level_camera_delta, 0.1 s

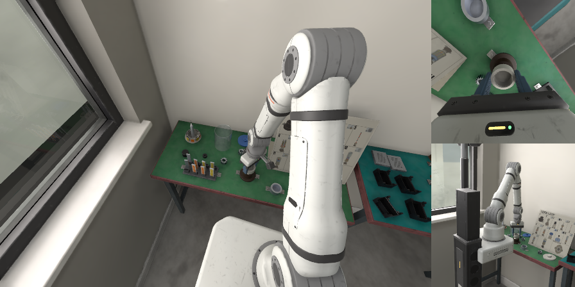R 159 724 409, 0 100 0, -79 0 -61, 49. Base. Camera 1547, 0 80 60, 100 0 0

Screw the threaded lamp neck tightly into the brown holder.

R500500501500502500496 B500500500
